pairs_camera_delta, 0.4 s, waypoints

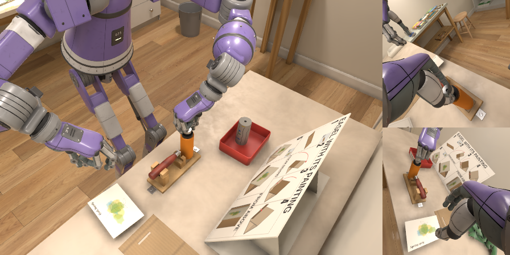R -232 84 707, -2 68 73, 100 1 2, 51, tips 15 14 124, 24 80 125, 7 80 125, -10 40 66. L -13 3 888, -3 68 74, 91 -28 29, 11, tips 16 -28 124, 15 -63 126, 7 -45 63, -10 -43 56. Base. Camera 803, 2 -68 -74

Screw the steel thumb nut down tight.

R: position x=+0 y=-1 z=+0 grip=-1 thumb thumb_x=+0 thumb_y=+0 thumb_z=+0 ring ring_x=+0 ring_y=+0 ring_z=-1 | L: position x=+1 y=-1 z=+0 rotation rx=+0.1 ry=-2.8 rz=-3.6 grip=+4 thumb thumb_x=+1 thumb_y=+3 thumb_z=+0 index index_x=+0 index_y=-3 index_z=+0 middle middle_x=+0 middle_y=+0 middle_z=+0 ring ring_x=+0 ring_y=+1 ring_z=+0
